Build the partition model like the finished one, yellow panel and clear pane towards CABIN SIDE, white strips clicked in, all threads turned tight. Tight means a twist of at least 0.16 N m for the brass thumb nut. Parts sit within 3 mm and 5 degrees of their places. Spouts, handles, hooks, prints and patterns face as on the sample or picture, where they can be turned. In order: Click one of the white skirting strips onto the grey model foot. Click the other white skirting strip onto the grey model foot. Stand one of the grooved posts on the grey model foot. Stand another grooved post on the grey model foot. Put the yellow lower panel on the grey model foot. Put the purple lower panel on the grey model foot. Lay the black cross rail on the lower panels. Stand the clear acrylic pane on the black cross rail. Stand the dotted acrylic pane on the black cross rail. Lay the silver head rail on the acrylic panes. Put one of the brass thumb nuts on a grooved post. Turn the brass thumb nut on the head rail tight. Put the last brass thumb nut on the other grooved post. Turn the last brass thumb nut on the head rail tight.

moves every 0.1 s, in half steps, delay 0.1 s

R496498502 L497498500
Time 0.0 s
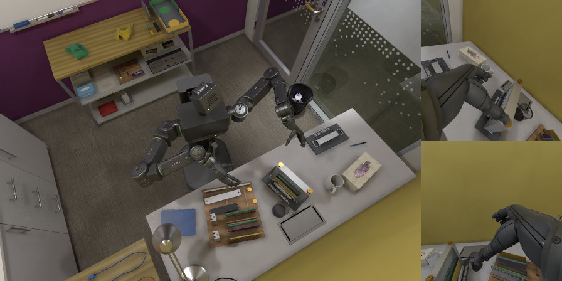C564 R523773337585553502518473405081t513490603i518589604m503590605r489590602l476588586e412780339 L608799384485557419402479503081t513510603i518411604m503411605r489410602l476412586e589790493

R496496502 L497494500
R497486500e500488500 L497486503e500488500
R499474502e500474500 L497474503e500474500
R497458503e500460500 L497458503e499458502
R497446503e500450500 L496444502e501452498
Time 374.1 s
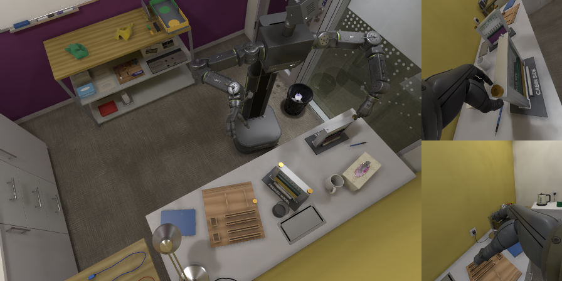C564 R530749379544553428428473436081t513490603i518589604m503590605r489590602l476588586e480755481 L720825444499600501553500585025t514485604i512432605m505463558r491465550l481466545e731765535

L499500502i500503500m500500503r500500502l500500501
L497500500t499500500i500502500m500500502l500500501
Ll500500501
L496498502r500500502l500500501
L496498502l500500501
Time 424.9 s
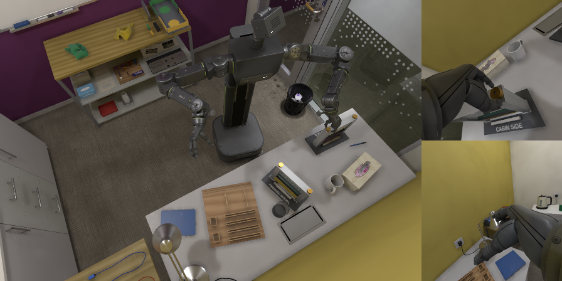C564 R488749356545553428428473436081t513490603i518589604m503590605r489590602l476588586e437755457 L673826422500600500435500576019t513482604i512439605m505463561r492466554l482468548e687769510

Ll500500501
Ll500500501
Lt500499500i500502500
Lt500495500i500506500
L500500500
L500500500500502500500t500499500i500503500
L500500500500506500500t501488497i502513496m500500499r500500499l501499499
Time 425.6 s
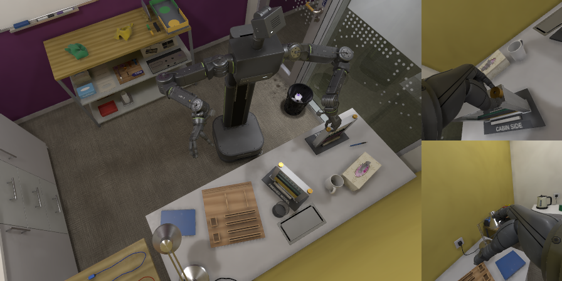C564 R488749357545553428428473436081t513490603i518589604m503590605r489590602l476588586e437755458 L673826422500600500435500576014t513479605i512443606m505463562r492466555l482468550e687770510

L502498501500518500500t502478493i504522492m500500497r500500497l501499498
L500498503500532500500t503476492i504522491
L500498503500556500500t502476491i503522491m500500497l500500498
L500498503500578500500t502477492m500500497r500500498l500500498
L500500503500596500500t502479493i503520493r500500498
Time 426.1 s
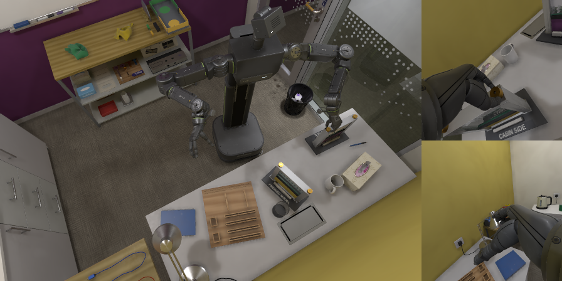C564 R488749357545553428428473436081t513490603i518589604m503590605r489590602l476588586e437755458 L673826422500600501453499588010t513477604i513446605m506463558r492466552l482467547e687767512

L500500503500604500500t501482494i503517494m500500497r500500498l500500498
L502498501497608500500t500486496i502513496r500500498
L503498500497608500500t500490497i502510497m500500498r500500498l500499498
L503498500497608500500t499493498i501508498m500500498r500499498
L502498501499608502500i501507499
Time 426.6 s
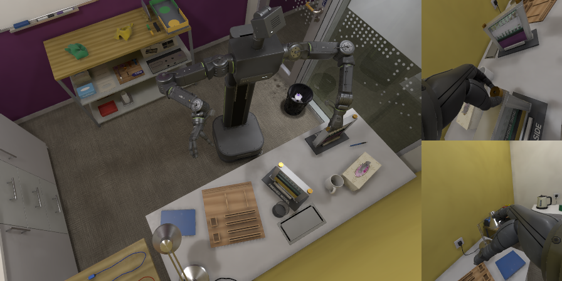C564 R488749357545553428428473436081t513490603i518589604m503590605r489590602l476588586e437755457 L673826422501600501526498597011t514477604i513444605m506463555r492466549l482466544e687764516

L500498500497610503500t498492498i501509498m500499499r500499499l500499499
L499498502499610504500t499488497i503514496r500499499
L497498500497586503500i502514496m500499499
L497498503499552502500
Lr500499499
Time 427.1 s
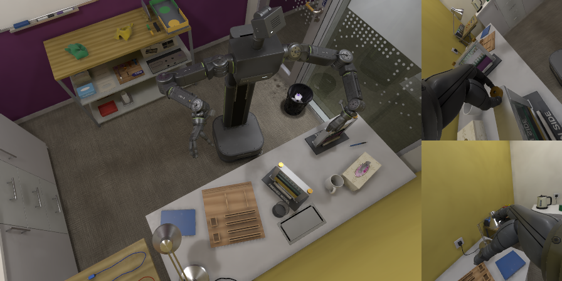C564 R488749356545553428428473436081t513490603i518589604m503590605r489590602l476588586e437755457 L673826422500600500583500556011t514477604i513445605m506462553r492465548l482465543e686772506

L499498504t498489497i502512496
Lt498490498i502512497
Li502511497
L499498502500498500500t499493498i501507498
L499498502500494500500t500498499i500502499
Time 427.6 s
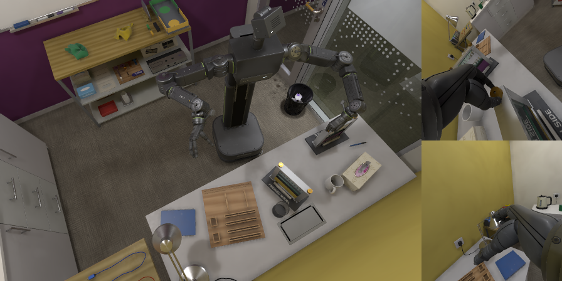C564 R488749357545553428428473436081t513490603i518589604m503590605r489590602l476588586e437755458 L673826422500600500586500551012t513477604i513444605m506462553r492464547l482465543e686773504

L500498503500490500500t501501500i500499500
L500498503500480500500t501501500i500499500
L500498503500462500500t500502500i500498500
L500500503501426498500t500502500i500498500
L500500503501396498500t500503500i500497500
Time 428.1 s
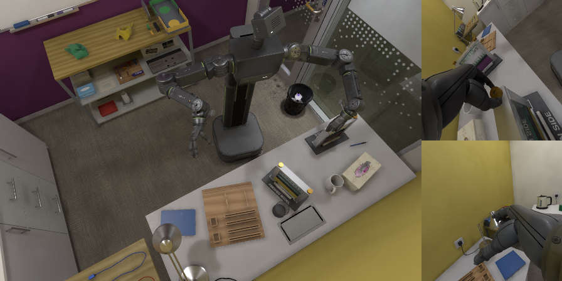C564 R488749357545553428428473436081t513490603i518589604m503590605r489590602l476588586e437755458 L673826422500600500577500564016t513480604i512442605m506462553r492464547l482465543e686771506

L500500503500378500500i500498500
L497496503497374500500m500500501r500501501l500500501
L496496502496374502500m500501505l500500502
L494496501494374501500r500502505l500502504
L497496497494370501500m500500505r500500504l500501502
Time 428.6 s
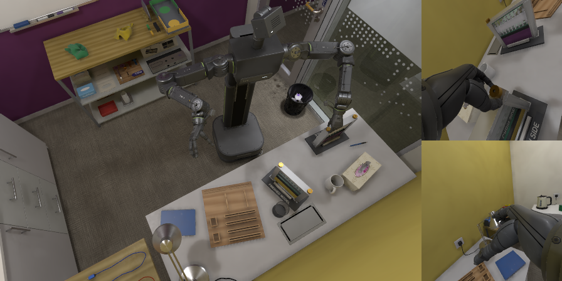C564 R488749357545553428428473436081t513490603i518589604m503590605r489590602l476588586e437755458 L673826423500600503502497600019t513482604i512439605m506463556r492465548l482465544e687764516

L500496497494368498500t499501500m500500505r500501503l501501504e497538456
L503494497494398498500r500500502l501501503
L503494500497440497500
Lr500500502
Lm499500501l500500501
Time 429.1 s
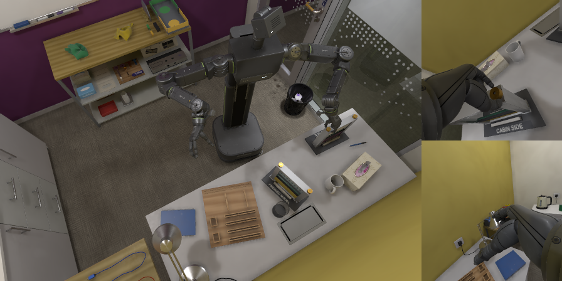C564 R488749356545553428428473436081t513490603i518589604m503590605r489590602l476588586e437755458 L673826422500600500436500577019t512483604i512439605m506463561r492466553l482467549e687769510

Lr500500502
hold
Lt500496500i500504500
Lt500495500i500505500
Li500505500
Li500504499
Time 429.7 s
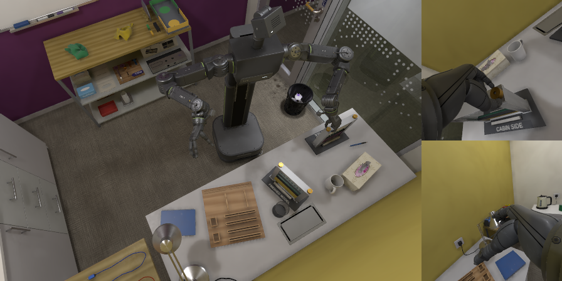C564 R488749357545553428428473436081t513490603i518589604m503590605r489590602l476588586e437755458 L673826422500600500435500576015t512480604i513442605m505463562r492466555l482467550e687769510

Lt502483495i503517494m500500499r500500499l500500499
Lt503469487i505530486m500500497r500500497l500500498
Lt505465483i506532483l501500498
L499498502500504500500i505532483m500500497l501500498
L499498502500512500500t505468485i505531484m500500497r500500498l501500498
L500498503500526500500t504472488i504528487r499500498l500500498
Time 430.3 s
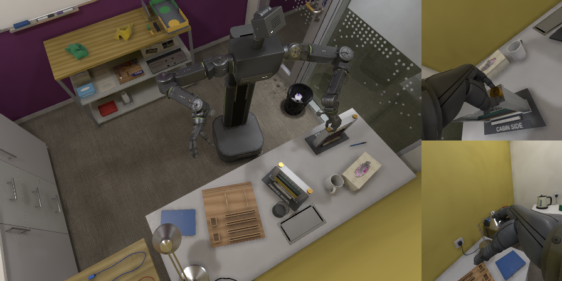C564 R488749357545553428428473436081t513490603i518589604m503590605r489590602l476588586e437755458 L673826422500600500435500576010t512476604i513445604m505463559r492466552l483467548e687769510

L500498503500544500500t504476491i504524491m500500497r499500498l500500498
L500498503500570500500t502482494i502518494r500500498l500500498
L500500503500590500500t501488496i502513496m500500498r500499498
L500500503500602500500t499492498i502509498m500500498r500499498l500499498
L503498503499606502500t498494499i501506499
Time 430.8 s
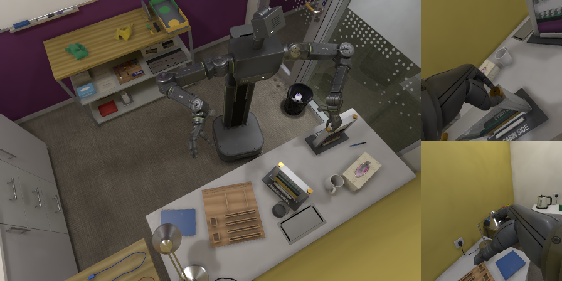C564 R488749357545553428428473436081t513490603i518589604m503590605r489590602l476588586e437755458 L673826422500600501467499594011t514477604i512445605m505463555r492466549l482467545e687765514

L503498500499606502500m500499499r500499499
L503498500496608502500i501507498l500499500
L501500498496608502500
L500498500497610503500
L499498502499610502500t499491498i502510498
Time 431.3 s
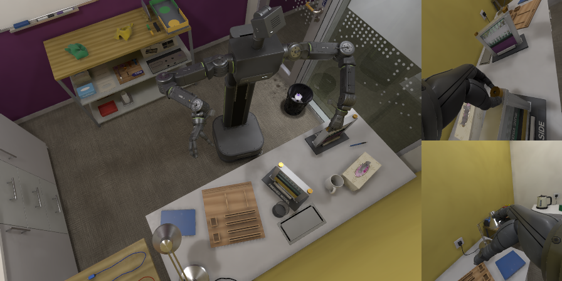C564 R488749357545553428428473436081t513490603i518589604m503590605r489590602l476588586e437755458 L673826422501600501542499591012t514477604i513444605m505462553r492465548l482465543e687765514

L499498502500598503500t499486496i502515496
L499498502500564503500t499485495i502516495l500500499
L497500503500532503500t499487496i502514496r500499499
Lt499490497i502512497
L499498504t499491497i502510497m500500499
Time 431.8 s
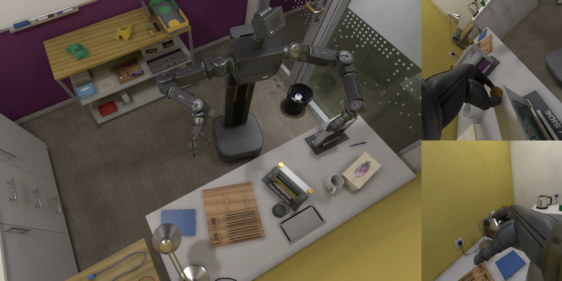C564 R488749356545553428428473436081t513490603i518589604m503590605r489590602l476588586e437755458 L673826422500600500585500553011t513477604i512444605m505462553r492464548l482465543e686772504

Lt499492498
Lt499493498i501508498
L500498500501498498500t499497499i500503499
L500498503500492500500t501500500i500499500m500500501
L500500503498484499500t500501500i500499500
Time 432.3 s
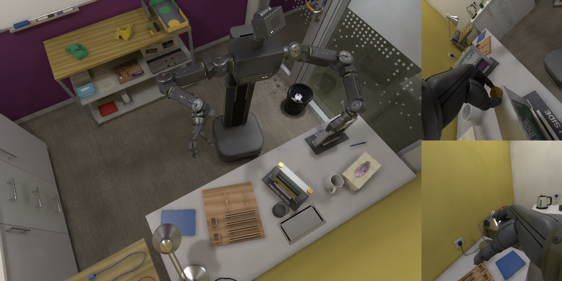C564 R488749357545553428428473436081t513490603i518589604m503590605r489590602l476588586e437755458 L673826422500600500585500552012t513477604i513444605m505462552r492464547l482465543e686772504

L500500503498472499500t500502500i500499500
L500500503501442498500t500502500i500498500
L500500503501406498500t500503500i500497500
L500500503500382500500i500497500
L497498503497374500500t500502500m500500501r500501501l500500501
